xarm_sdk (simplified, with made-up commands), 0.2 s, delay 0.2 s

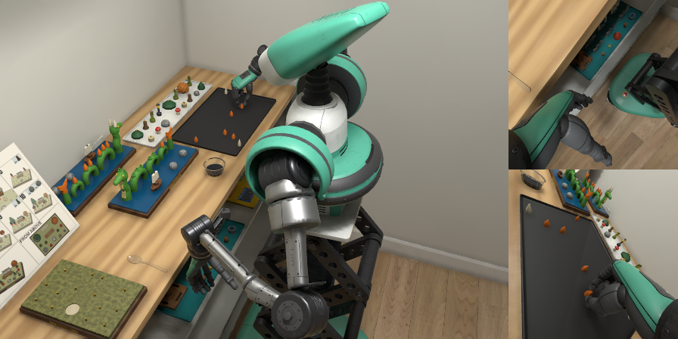R 450 -552 28, 4 4 -100, 72 69 5, 2, tips 15 33 125, 16 58 126, 6 44 67, -10 40 59, -21 40 54. L 181 268 -28, -61 10 -78, -74 26 61, 96, tips 15 12 123, 21 -106 124, 4 -106 125, -13 -107 122, -28 -104 102. Base. Camera -190 1032 1035, 27 -74 -62, -94 -35 1
right.set_servo_cartesian([449.6, -551.5, 27.6, 176.9, 0.1, 133.8])
right.set_gripper_position(21)
right.move_thumb(15.1, 33.4, 124.7)
right.move_index(16.3, 57.7, 126.0)
right.move_middle(6.1, 43.9, 66.7)
right.move_ring(-9.5, 40.5, 59.2)
right.move_little(-21.4, 40.4, 53.8)
left.set_servo_cartesian([180.7, 267.8, -27.6, 142.0, -5.1, -105.6])
left.set_gripper_position(850)
left.move_thumb(15.0, 12.0, 123.1)
left.move_index(21.1, -105.7, 124.2)
left.move_middle(4.0, -106.2, 125.3)
left.move_ring(-12.6, -106.9, 121.5)
left.move_little(-28.2, -104.4, 102.2)
base.move(0.0, 0.0, 0.0)

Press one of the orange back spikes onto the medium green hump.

right.set_servo_cartesian([449.6, -551.5, 36.2, 176.8, 0.1, 133.8])
right.set_gripper_position(0)
right.move_thumb(16.0, 39.4, 122.7)
right.move_index(17.2, 51.6, 124.0)
right.move_middle(6.4, 43.9, 67.9)
right.move_ring(-10.5, 41.5, 59.3)
right.move_little(-21.4, 40.6, 54.1)
left.set_servo_cartesian([180.6, 268.1, -27.7, 142.0, -5.1, -105.6])
base.move(0.0, 0.2, 0.0)
